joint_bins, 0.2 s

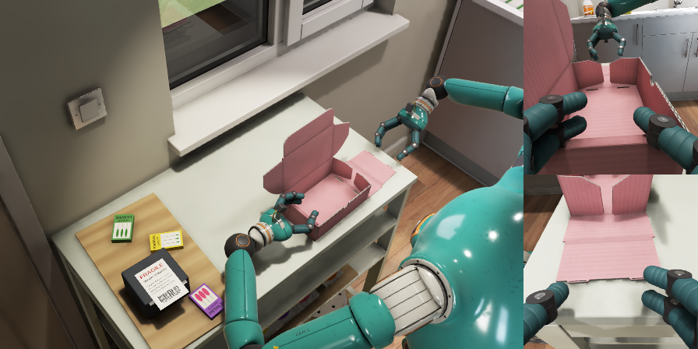R joints 52 78 -42 80 145 -73 -8, 480 -287 34, -4 87 -50, 100 4 0, 63, tips 0 -45 145, 12 36 147, -12 34 147. L joints 42 59 -28 104 136 -50 1, 454 90 81, 3 -98 -17, -99 -1 -13, 39, tips 0 28 145, 12 -28 146, -12 -28 146. Torso joints 411. Base. Camera -142 800 1242, 49 -45 -75, -66 -75 2

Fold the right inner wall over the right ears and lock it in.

128 128 128 128 128 128 128 89 128 133 128 128 123 128 128 123 128 126 130 131 127 130 125 126 81 128 128 128 128 128 128 128 128 128 128 128 128 128
